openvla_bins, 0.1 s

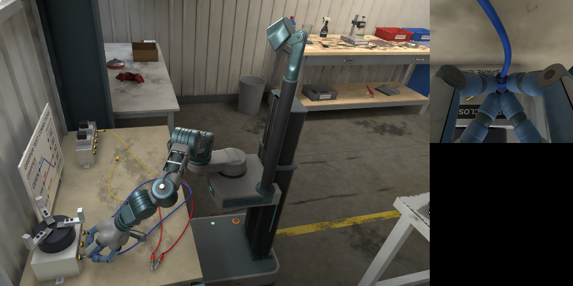R -399 357 959, -69 66 29, -34 5 -94, 8, tips 0 -18 156, 20 0 156, 0 9 152, -11 0 153. Base. Camera 928, 7 -83 -56

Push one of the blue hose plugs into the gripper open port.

125 128 127 128 128 128 0 128 131 126 125 128 125 128 125 125 131 128 125 128 128 128
